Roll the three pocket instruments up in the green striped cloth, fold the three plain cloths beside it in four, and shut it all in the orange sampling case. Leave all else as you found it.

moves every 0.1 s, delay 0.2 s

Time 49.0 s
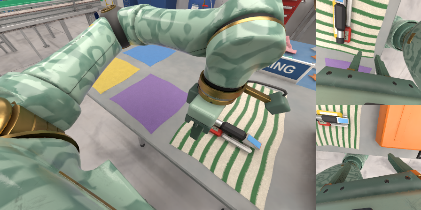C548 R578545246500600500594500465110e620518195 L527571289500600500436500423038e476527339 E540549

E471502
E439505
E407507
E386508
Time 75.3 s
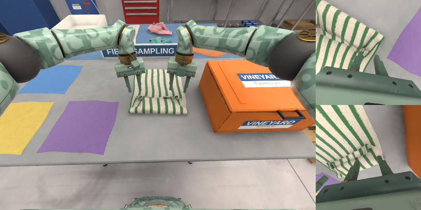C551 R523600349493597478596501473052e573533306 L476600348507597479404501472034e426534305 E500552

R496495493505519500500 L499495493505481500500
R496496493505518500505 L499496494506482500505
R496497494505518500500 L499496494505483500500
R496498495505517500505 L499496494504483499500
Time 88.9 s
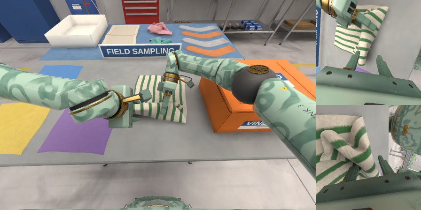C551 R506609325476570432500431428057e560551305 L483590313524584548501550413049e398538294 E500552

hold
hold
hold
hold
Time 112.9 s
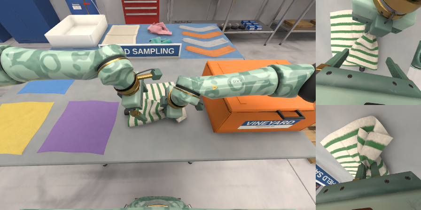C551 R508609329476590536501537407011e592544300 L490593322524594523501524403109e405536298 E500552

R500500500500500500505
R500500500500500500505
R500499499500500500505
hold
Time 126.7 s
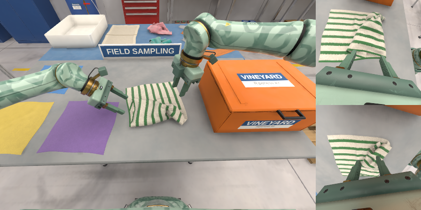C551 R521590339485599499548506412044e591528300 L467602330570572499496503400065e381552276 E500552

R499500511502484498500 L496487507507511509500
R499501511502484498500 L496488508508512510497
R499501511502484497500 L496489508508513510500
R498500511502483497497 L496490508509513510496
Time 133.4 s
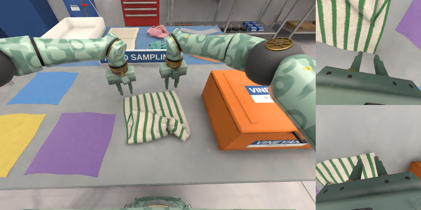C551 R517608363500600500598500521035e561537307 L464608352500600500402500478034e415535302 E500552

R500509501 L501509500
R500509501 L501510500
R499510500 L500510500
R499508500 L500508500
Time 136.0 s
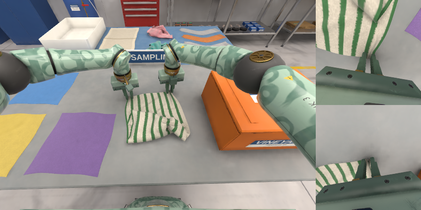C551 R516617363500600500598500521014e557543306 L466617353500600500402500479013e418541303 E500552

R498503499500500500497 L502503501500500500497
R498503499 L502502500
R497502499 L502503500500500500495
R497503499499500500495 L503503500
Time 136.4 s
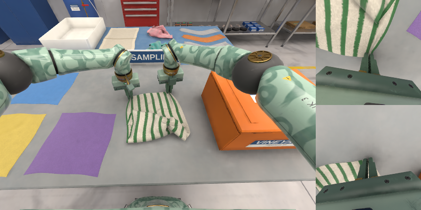C551 R515617363500600501598500521005e556543306 L467617353500600500402500479003e419541304 E500552

R497503499 L503503500
hold
hold
L500502500
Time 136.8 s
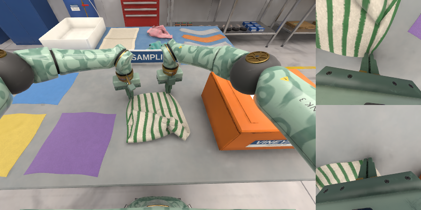C551 R514617363500600500598500521002e555544306 L468617353500600500402500479002e420541304 E500552

R499502500
hold
hold
R500502499
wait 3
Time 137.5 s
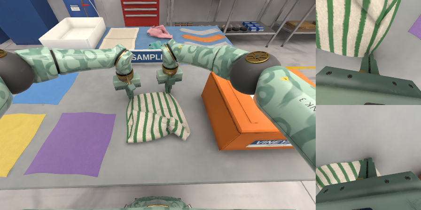C551 R514617363500600500598500521002e555543306 L468617353500600500402500479002e420541304 E500552

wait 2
R500497500501500500500 L500497501501500500500
R500492501503500500500 L500492502503500500500
R501487502504501501500 L500486503504500501500
R502484502505501501500 L501483503504501501500
R503484503505501501500 L502483505505502501500
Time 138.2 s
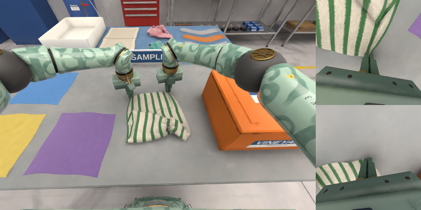C551 R514614363499600503598500520002e558541306 L468614354499600503402500479002e419539303 E500552

R503486504506502501500 L502485508506502501500
R503486507507504501500 L502486512507503501500
R505485509508504501500 L504486515508504501500
R506486511509505501500 L504485518510505501500
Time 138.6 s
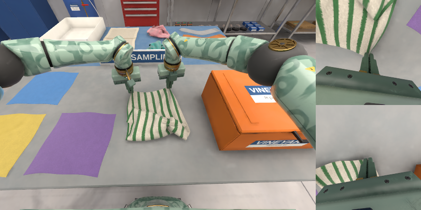C551 R515608365498599512599500517002e564536306 L469608357498599512402500483002e418535303 E500552

R506486512510505501500 L505486519510505501500
R505486511510505501500 L504486520510505501500
R504485509510505501500 L504485519511506501500
R504485508511506501500 L503484519511506501500
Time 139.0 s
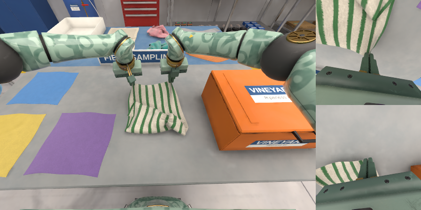C551 R517602370498597526599499510002e569533306 L471602365498597525401501490002e420532303 E500552

R504485507511506501500 L503485518511506501500
R504484505508505500500 L503485512509505501500
R502484501506503500500 L502484506506503500500
R501483497504502500500 L501483499504501500500
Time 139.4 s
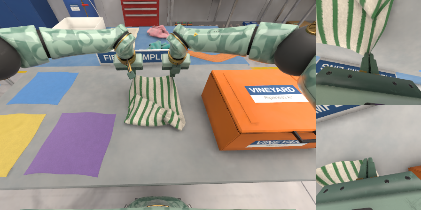C551 R519596373499592539600500502002e573529305 L472596373499592539400500498002e420530303 E500552

R501483493503501500500 L500482493503500500500
R501482489502500500500 L501482489503500500500
R501482487502500500500 L501482487502500500500
R500482485 L500482485501500500500
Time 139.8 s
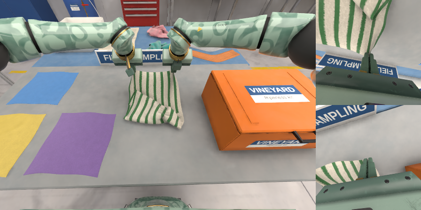C551 R519589371500590544600500500002e576524304 L473589371500590544400500499002e417526302 E500552

R500483483501500500500 L500483483501500500500
R500484483501500500500 L500485483501500500500
R500486483501500500500 L501486483501500500500
R501488484501500500500 L501487484501500500500
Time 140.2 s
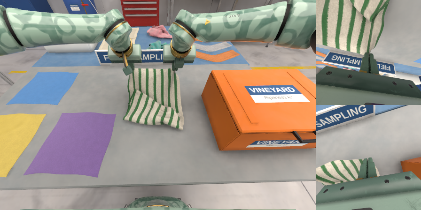C551 R520581364500589546600500500002e581518302 L473582364500589546400500499002e413521300 E500552

R501489485501500500500 L501489484501500500500
R500490483501500500500 L501490483
R500490482 L500491482501500500500
R500491481501500500500 L500491481
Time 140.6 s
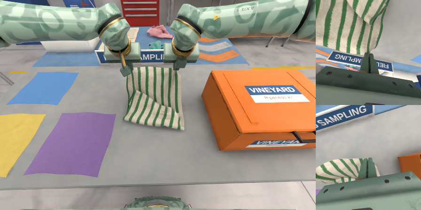C551 R520577358500588548600500500002e584514300 L473577357500588548400500499002e410517297 E500552

R500491481 L501491480
R501492481 L501492481500500500500
R501493481500500500500 L501492481
R500493482501500500500 L501493482501500500500
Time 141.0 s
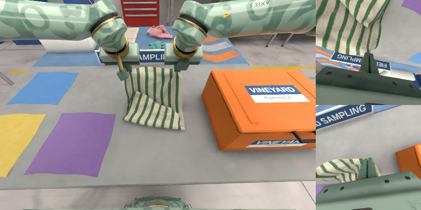C551 R520573350500587549600500501002e587511298 L473573350500587549400500499002e407514295 E500552

R500494483 L501493483
R500494485 L500494485
R500495488 L500496488
R500497492 L500498493
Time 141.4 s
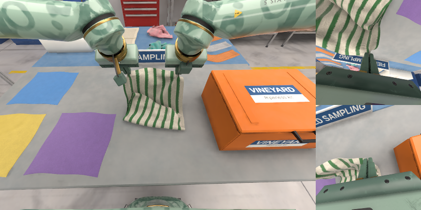C551 R520571343500587550600500501002e589508296 L474571343500587550400501499002e405512293 E500552

L500499497
hold
hold
hold
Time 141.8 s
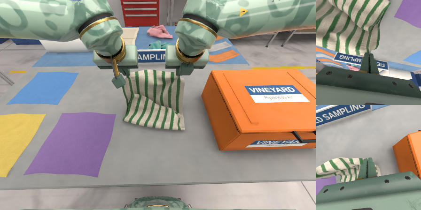C551 R520570341500587550600500501002e589507295 L474570341500587550400501499002e405512293 E500552

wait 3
R500498497 L500497497
R500495494 L500495494
R500493491 L500493491
R500493490 L500493490
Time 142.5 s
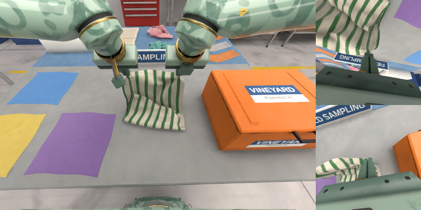C551 R520569340500587550600500501002e589507295 L474569340500587550400500499002e404511292 E500552

R500492490 L500492489
R500492489 L499492489
R500492488 L499491488
R499492488 L500492488e500490495
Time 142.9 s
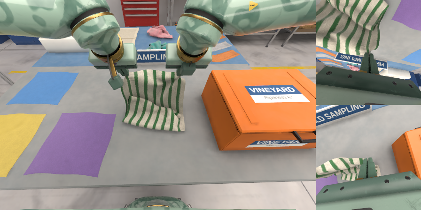C551 R520566336500587550600500501002e590504294 L473566336500587550400500499002e403509291 E500552

R499491489 L500491488e499491495
R499491489 L500492489e500493496
R500492489 L500492489e497495496
R500493490 L500493490
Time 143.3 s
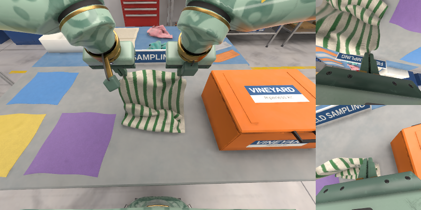C551 R520563331500587550600500501002e591502292 L473563331500587550400501499002e403506289 E500552

R500494491 L500494491
R500494493 L500494493
hold
R500499498
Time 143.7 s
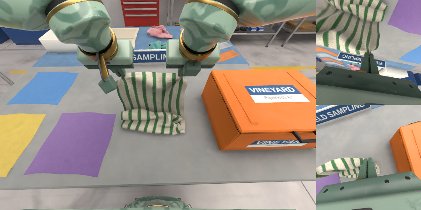C551 R520560328500587550600500501002e591500291 L473560328500587550400500499002e402504288 E500552

hold
hold
R500499499
R500499498 L500499498
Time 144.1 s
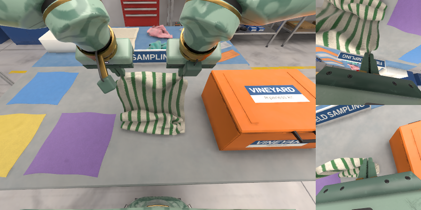C551 R520560327500587550600500501002e591500291 L473560327500587550400500499002e402504288 E500552

R499500493499500500500 L500500493499501500500
R499502488497500500500 L499502487497501500500
R500503483495500500500 L499503483495500500500
R500503481494500500500 L500503481494500500500
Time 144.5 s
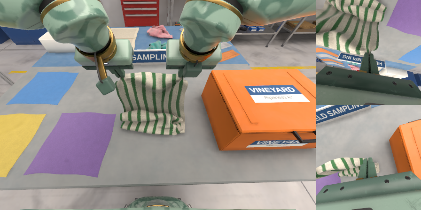C551 R520560325500588548600500501002e591500291 L473561325500588548400500500002e402504287 E500552

R500503479493500500500e500497498 L500504479493500500500
R499504478493500500500 L499504478493500500500
R499505476493500500500 L499504477493500500500
R499505477492500500500 L500505477492500500500
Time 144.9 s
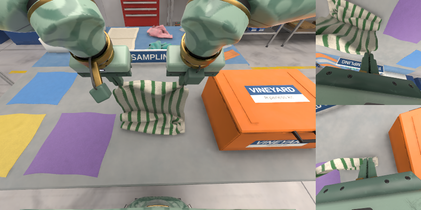C551 R520562316500592540600500501002e591499290 L473562316500592540400501499002e401504287 E500552

R500505478491500500500 L500506477491500500500
R500506478491500500500 L500506478491500500500
R499508477491500500500 L500507478491500500500
R499509477490500500500 L500509477490500500500
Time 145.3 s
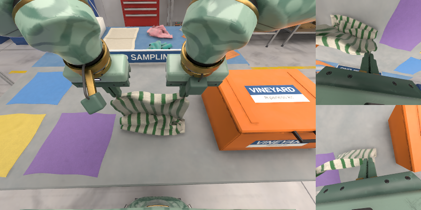C551 R519564307500596529600500501002e591501291 L473565307500596529400500499002e400505287 E500552

R499511477489500500500 L499511477489500500500
R500512478488500500500 L499512477488500500500
R500513478488500500500 L499513478488501500500
R499513479489500500500 L500513479488501500500
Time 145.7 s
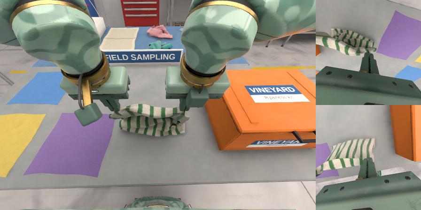C551 R519569297500599513600500501002e591505293 L473569297500599514400500499002e400509289 E500552

R499514480489500500500 L500513481489500500500
R499515481489501500500 L500514481489500500500
R500515482489501500500 L500516482489500500500
R500517482488500500500 L500517482488500500500
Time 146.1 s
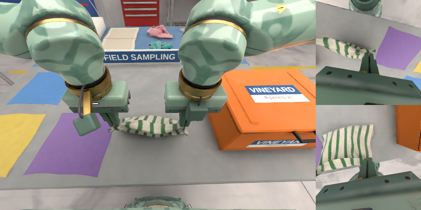C551 R519575289500600497600500500002e591511296 L472575289500600497400500499002e400514291 E500552

R500518484489500500500 L500517484489500500500
R500518486490500500500 L500518486490500500500e501513504
R500518489491500500500 L500519488491500500500
R500519491492500500500 L500519491493500499500
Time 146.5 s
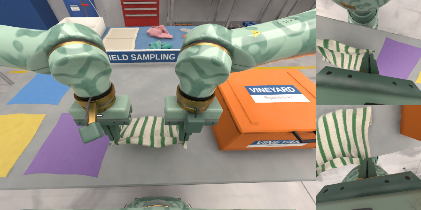C551 R519583282500598481600500500002e591519299 L472583282500598481400500499002e400521293 E500552

R500520493494500500500 L500520493494500499500
R500521494494500500500 L499521495494500500500
R500521496495500500500 L500521495495500500500
R500522496496500500500 L500521496495500500500
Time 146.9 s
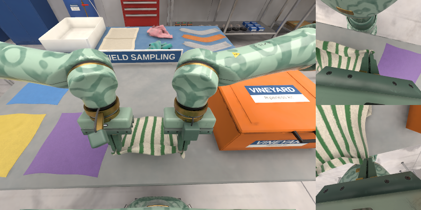C551 R519590279500596472600500500002e590524300 L472590279501596472400500499002e400526294 E500552

R500521497497500500500 L500521497
R500520498498500500500 L500520498498500500500
R501519500 L500519500
R501519502 L500519502
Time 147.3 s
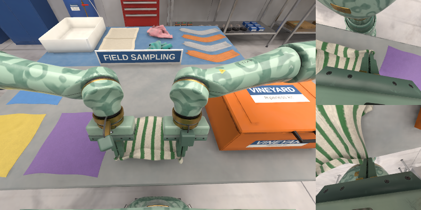C551 R519600278500594466600500501002e589533301 L472600278500594466400500499002e401534295 E500552

R500518503 L500518503
R500518504 L500517504
R500516504 L500515505
R500513504 L500513504
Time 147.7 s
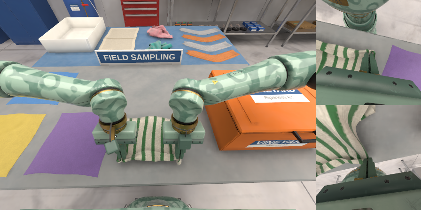C551 R519608279500594466600500501002e589537302 L472608279500594465400500499002e402538296 E500552

L500507502
R500502500 L500502500
hold
hold
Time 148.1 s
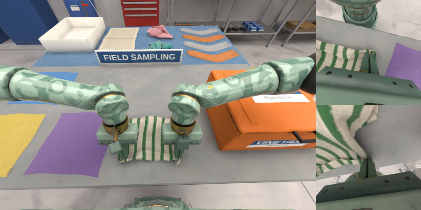C551 R519612281500594466600500501002e588539302 L472612281500594466400500499002e402540296 E500552

hold
R501501500 L500501500
R501502500 L500502500
R501503500 L499504500
R500504501 L499504500
R500504501 L499504500
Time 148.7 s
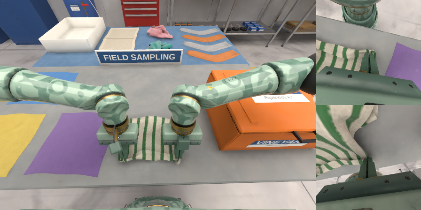C551 R519613281500594466600500501002e588540302 L472613281500594466400500499002e402541296 E500552

R500503500 L500503501
hold
R500500500 L500500500
hold
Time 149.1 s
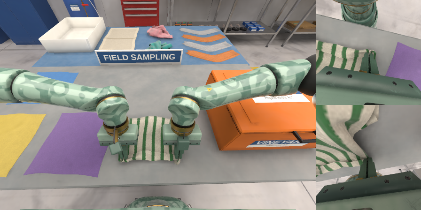C551 R519614281500594466600500501002e588541302 L472614281500594466400500499002e402542296 E500552

hold
R500500500500500500510 L500500499500500500510
R500500500500500500506 L500500499500500500506
hold
L500499500
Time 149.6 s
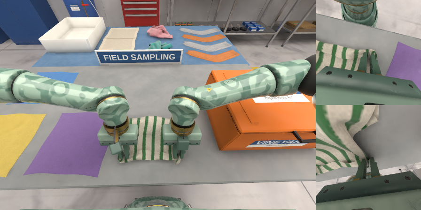C551 R519615281500594466600500501006e588541302 L472615281500594466400500499007e402542296 E500552

hold
hold
R500499499500500500508 L500500500500500500508
hold
hold
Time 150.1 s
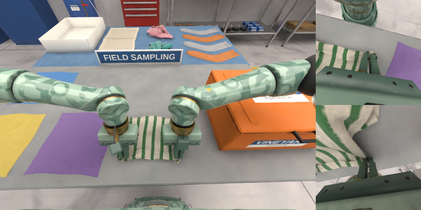C551 R519615281500594466600500501007e588541302 L472614281500594466400500499006e402542296 E500552

hold
hold
hold
hold
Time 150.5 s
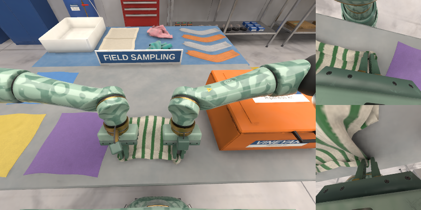C551 R519614281500594466600500501015e588541302 L472615281500594466400500499014e402542296 E500552

hold
R500500500500500500507 L500499499500500500507
hold
hold
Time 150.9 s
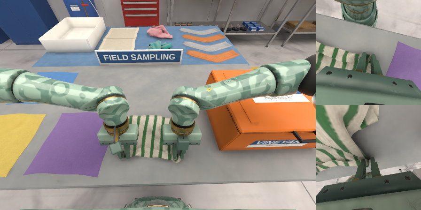C551 R519614281500594466600500501022e588541302 L472615281500594465400500499021e402542296 E500552

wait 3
R501495499 L500495500501500500500
R501490500501500500500 L499490500
R501487500 L499487500501500500500
R501485499501500500500 L499485499501500500500
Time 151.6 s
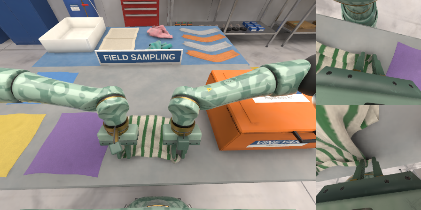C551 R519614281500594466600500501022e588540302 L472614281500594466400500499021e402541296 E500552

R501485500501500500500 L499484500501500500500
R501484501502500500500 L499484500501500500500
R501485500 L499486500502500500500
R501486500502500500500 L499488500502499500506
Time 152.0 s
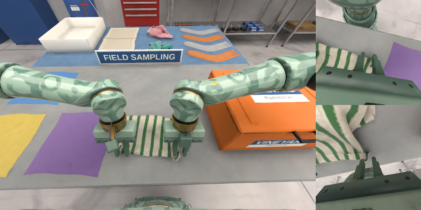C551 R520607281500595468600500501022e590535301 L471607281501595468400500499021e401537295 E500552

R501488501502501500500 L498489502501497500500
R502488503502502499503 L496489504501495500504
R502488504502502499500e503488498 L495489507502492501500
R502489505502502500500e501488498 L495490509502490501504
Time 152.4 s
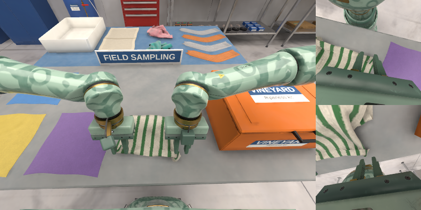C551 R520602282500596471600500500023e591532301 L471602282502595470400500496031e398534294 E500552

R502490506503502500500e503490498 L494490511503488500500e488493491
R503490507503502499500 L493490512503486500505
R503489508503502499500 L492490513503484500500
R503490508503503499503 L492491514503483500504
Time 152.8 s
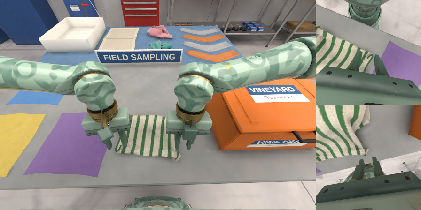C551 R521598284500596474600499497025e592528300 L469598286505596473401500483035e395532291 E500552

R503489508504503500500 L492491515504483501500
R503489508504503500500 L492491516504482501504
R503490508504503499500 L493492515505482501500
R503491508504503499500 L493493515505482500504
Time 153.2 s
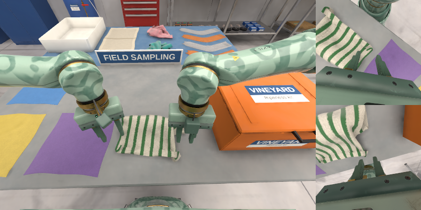C551 R523593288499598479600499492028e594524298 L465594293510598481410501457048e389530286 E500552

R503491508504503499500 L493494515504482500500
R504491507504503499500 L494495515504482500505
R504491506504503500503 L495496514504482501500
R503491505504503500500 L496496512504483501503
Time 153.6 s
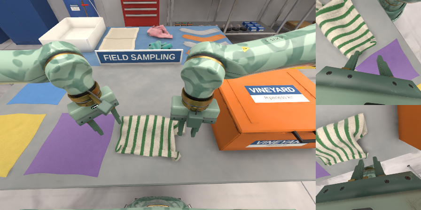C551 R524589292500599485599498488028e595520297 L462591299514599490425504435057e385530282 E500552

R503491504504503499500 L497497510503485500500
R503491503504503499500 L498498508502485500504
R504491503504503500500 L499500507500485500500
R504491502504504500500 L500500506499486500503
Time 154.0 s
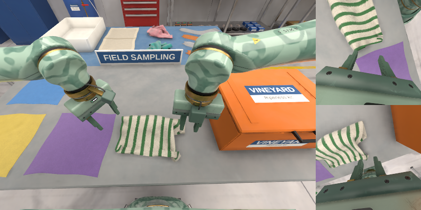C551 R525585294500600491599498483031e597517296 L460590304515599499443507418064e384530281 E500552

R504491502504504500500 L501500505498486500500e502498502
R504491502504504500500 L500500504498486500503
R504491502504504500500 L500499505498485500500
R504492501504504500500 L500499505498486500503
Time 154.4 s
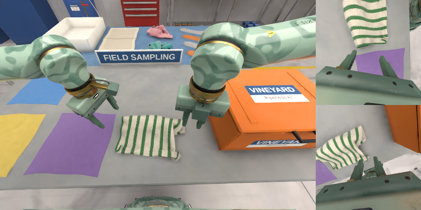C551 R527582295500600497598500478031e599515294 L460590307514599500461506408070e384530282 E500552

R504492501504504500500 L500500504498486500500
R504492501504504500500 L500500503498487500503
R504492501504504500500 L500499503498488500500
R504493501504504500500 L500499504498489500503
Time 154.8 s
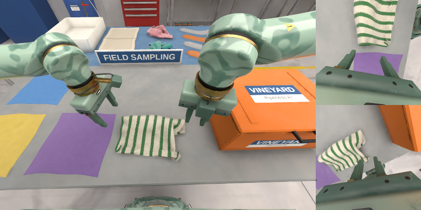C551 R529578296500600503596501472031e601513292 L460590309514599500482503402076e385531283 E500552

R503494501503503500500 L500500503498490500500
R503495501502502500500 L500500502499491500500
hold
R501498500501501499500
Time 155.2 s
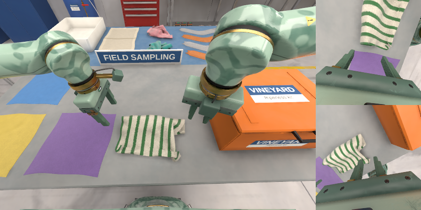C551 R530576297500600508594503467031e602511290 L460590311514599500498500400079e385532283 E500552

L500499500500500500500
hold
B499500500
B491500500
